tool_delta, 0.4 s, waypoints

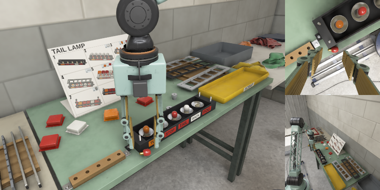R -16 375 442, 0 100 0, 100 0 0, 59. Base. Camera 444, -2 46 89, 100 5 0

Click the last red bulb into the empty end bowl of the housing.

R506501515500500483486 B500500500
